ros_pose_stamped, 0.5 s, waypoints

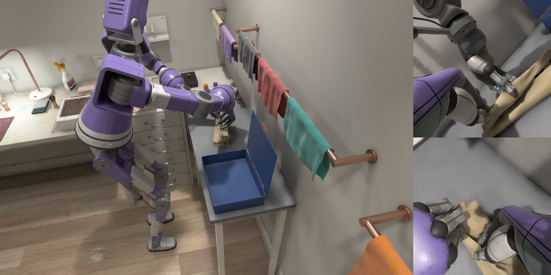R 439 100 763, -67 0 -74, 73 17 -66, 0, tips 15 40 125, 21 52 126, 4 48 126, -12 47 122. L 437 162 775, 37 0 -93, -88 31 -35, 0, tips 14 -40 125, 21 -52 126, 4 -49 125, -13 -47 122. Base. Camera 232 -1137 1757, 8 75 -65, 99 -16 -6
right_pose: {position: {x: 0.4393, y: 0.1005, z: 0.7631}, orientation: {x: -0.600, y: -0.715, z: 0.232, w: 0.273}}
right_gripper: {position: 0.0000}
right_thumb: {thumb_x: 0.0147, thumb_y: 0.0399, thumb_z: 0.1254}
right_index: {index_x: 0.0214, index_y: 0.0517, index_z: 0.1259}
right_middle: {middle_x: 0.0037, middle_y: 0.0482, middle_z: 0.1262}
right_ring: {ring_x: -0.0125, ring_y: 0.0470, ring_z: 0.1220}
left_pose: {position: {x: 0.4367, y: 0.1619, z: 0.7749}, orientation: {x: -0.578, y: 0.794, z: -0.112, w: 0.152}}
left_gripper: {position: 0.0000}
left_thumb: {thumb_x: 0.0142, thumb_y: -0.0399, thumb_z: 0.1254}
left_index: {index_x: 0.0213, index_y: -0.0517, index_z: 0.1261}
left_middle: {middle_x: 0.0040, middle_y: -0.0486, middle_z: 0.1254}
left_ring: {ring_x: -0.0125, ring_y: -0.0472, ring_z: 0.1217}
base: {forward: 0.0000, left: 0.0000, turn_left: 0.000}

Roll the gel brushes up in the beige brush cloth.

right_pose: {position: {x: 0.4393, y: 0.1004, z: 0.7631}, orientation: {x: -0.600, y: -0.715, z: 0.232, w: 0.273}}
right_gripper: {position: 0.0132}
right_thumb: {thumb_x: 0.0155, thumb_y: 0.0323, thumb_z: 0.1238}
right_index: {index_x: 0.0210, index_y: 0.0614, index_z: 0.1249}
right_middle: {middle_x: 0.0037, middle_y: 0.0612, middle_z: 0.1258}
right_ring: {ring_x: -0.0125, ring_y: 0.0588, ring_z: 0.1219}
left_thumb: {thumb_x: 0.0153, thumb_y: -0.0490, thumb_z: 0.1227}
left_index: {index_x: 0.0205, index_y: -0.0446, index_z: 0.1241}
left_middle: {middle_x: 0.0043, middle_y: -0.0470, middle_z: 0.1246}
base: {forward: 0.0000, left: -0.0001, turn_left: 0.000}
